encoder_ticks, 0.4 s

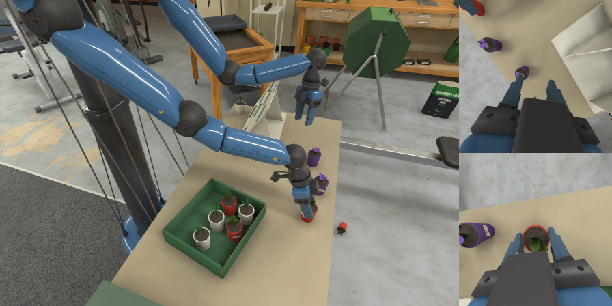R joints -17 39 34 -7 -53 18, 690 -50 859, 37 2 -93, 4 -100 0, 52. L joints 9 31 79 11 -111 -138, 602 254 1005, -1 -18 -98, -73 67 -12, 51. Torso joints 781. Base. Camera 646 -645 1573, -28 70 -65, 93 35 -3
1854,2495,2436,1972,1448,2255,52,2146,2395,2941,2175,790,482,51,781,0,0,2048

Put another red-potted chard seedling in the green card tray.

1850,2415,2650,1979,1316,2242,50,2185,2393,2967,2190,780,564,78,781,0,0,2048
